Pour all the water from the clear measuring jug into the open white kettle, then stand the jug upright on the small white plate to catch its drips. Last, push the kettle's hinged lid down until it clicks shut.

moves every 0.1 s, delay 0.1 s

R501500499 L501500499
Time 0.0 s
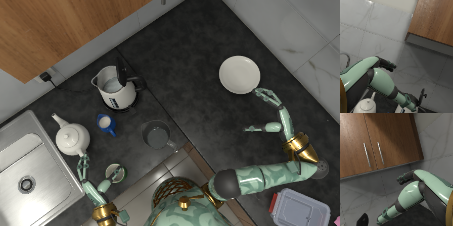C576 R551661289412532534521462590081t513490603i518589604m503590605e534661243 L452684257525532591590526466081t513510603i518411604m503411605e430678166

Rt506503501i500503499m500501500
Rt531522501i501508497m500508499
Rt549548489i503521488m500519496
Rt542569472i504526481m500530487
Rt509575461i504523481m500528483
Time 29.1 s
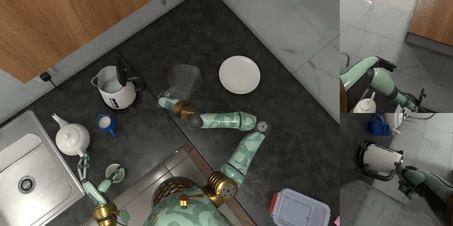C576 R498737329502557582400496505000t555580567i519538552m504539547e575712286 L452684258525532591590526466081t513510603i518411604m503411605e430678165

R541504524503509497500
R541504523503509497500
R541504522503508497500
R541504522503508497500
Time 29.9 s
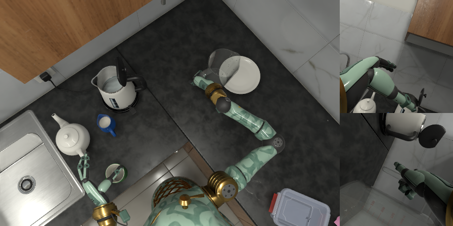C576 R536741351526549583404502529000t555580567i519538552m504539547e588721273 L452684258525532591590526466081t513510603i518411604m503411605e430678165

R540504522503508497500
R540504521503508497500
R539504521503508497500
R535503519503507498500
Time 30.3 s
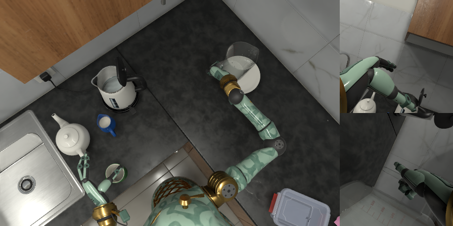C576 R554744362538545581409504541000t555580567i519538552m504539547e589721272 L452684258525532591590526466081t513510603i518411604m503411605e430678165

R529502515502506498500
R520501510501504498500
R512499506501502499500
R505498502501501499500
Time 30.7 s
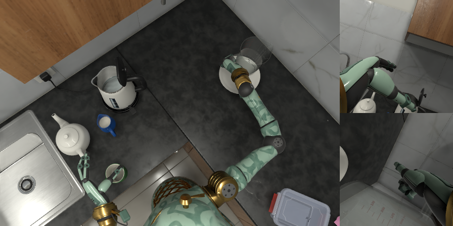C576 R568745369546542578413505549000t555580567i519538552m504539547e588721273 L452684258525532591590526466081t513510603i518411604m503411605e430679165

hold
R500499498
hold
hold
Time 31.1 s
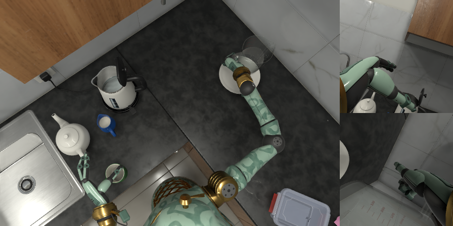C576 R569745370547541578413505549000t555580567i519538552m504539547e587721274 L452684258525532591590526466081t513510603i518411604m503411605e430679165

R499500498
R499503498e499502502 L500504498e500503503
R499510498e499509502 L499512498e500510503
R499518498e499516502 L499519498e500516503
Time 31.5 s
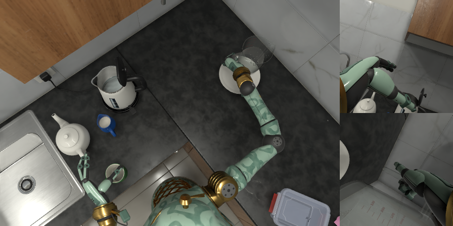C576 R569746370547541578413505549000t555580567i519538552m504539547e587721274 L452685258525532591590526466081t513510603i518411604m503411605e430679165

R499523498e499519502 L500524498e500519503
R499524498e499520502 L500525498e500520503
R500522498e499521502 L500523498e500520503
R500520498e499521501 L500520498e500519502
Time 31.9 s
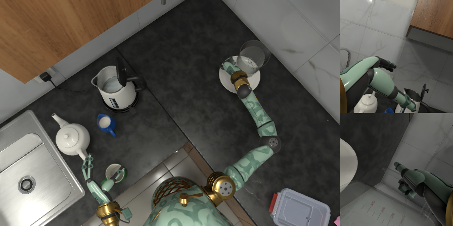C576 R569756370547541578413505549000t555580567i519538552m504539547e587729274 L452695258525532591590526466081t513510603i518411604m503411605e429688165

R499519497e499520501 L500520497e500519502
R499518497e499519502 L499519497e501518502
R500518498e499518502 L499519498e501518502
R500518498e499519502 L500519498e501518503
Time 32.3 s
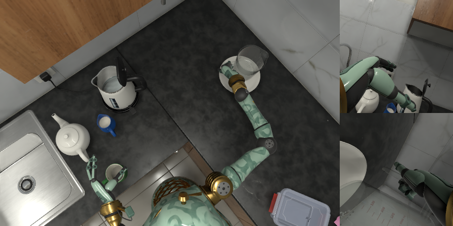C576 R569765370547541578413505549000t555580567i519538552m504539547e587738274 L452704258525532591590526466081t513510603i518411604m503411605e429697165

R499518498e499520502 L500519498e501518503
R499513498e499519502 L499514498e502517501
R500506498e499511502 L499507498e502510501
R500500498 L500501498e501502502
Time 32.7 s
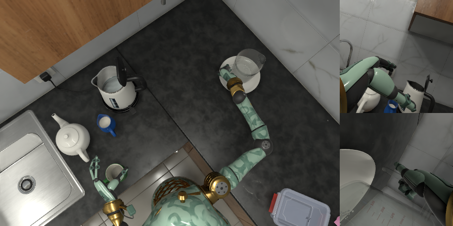C576 R569773370547541578413505549000t555580567i519538552m504539547e587747274 L452712258525532591590526466081t513510603i518411604m503411605e429706165

hold
hold
hold
R498500499
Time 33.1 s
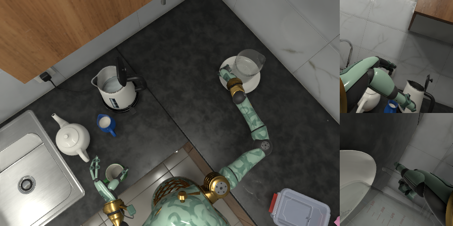C576 R569773370547541578413505549000t555580567i519538552m504539547e587748274 L452712258525532591590526466081t513510603i518411604m503411605e430706165

R498501500500500500500
R498503500500500501500
R497505499
R498506499
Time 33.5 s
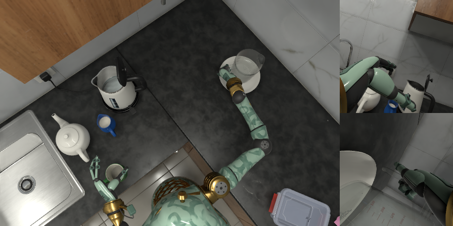C576 R569774371547541578413505549000t555580567i519538552m504539547e587748274 L452712258525532591590526466081t513510603i518411604m503411605e430706165

R499506499499500500500
R499504498
R499502498
R500501498
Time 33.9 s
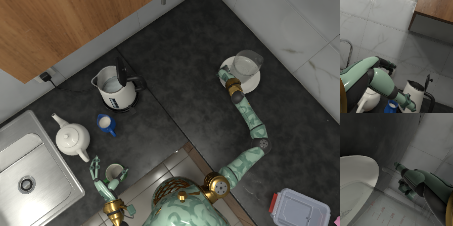C576 R568777371546542578413505549000t555580567i519538552m504539547e586748275 L452712258525532591590526466081t513510603i518411604m503411605e430706165

hold
hold
hold
hold
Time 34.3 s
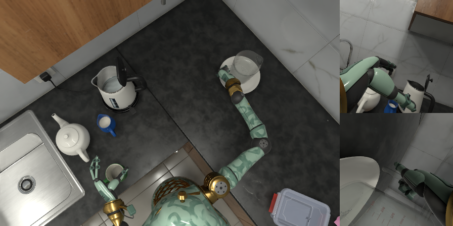C576 R568777371546542578413505549000t555580567i519538552m504539547e586748275 L452712258525532591590526466081t513510603i518411604m503411605e430706165

R499499498
R497498498
hold
R498498498
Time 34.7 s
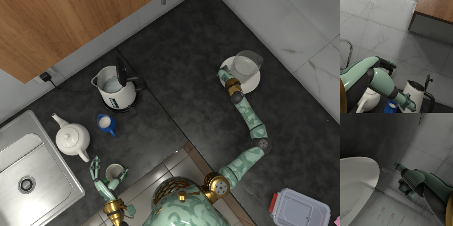C576 R568777371546542578413505549000t555580567i519538552m504539547e586748275 L452712258525532591590526466081t513510603i518411604m503411605e430706165

hold
hold
hold
R501501498501500500500
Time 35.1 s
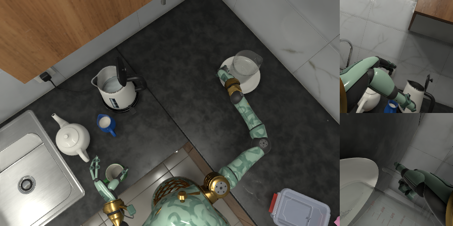C576 R567777371546542578413505549000t555580567i519538552m504539547e586748275 L452712258525532591590526466081t513510603i518411604m503411605e430706165

R502503498
R502504498500500500500
R501504498
R500504498
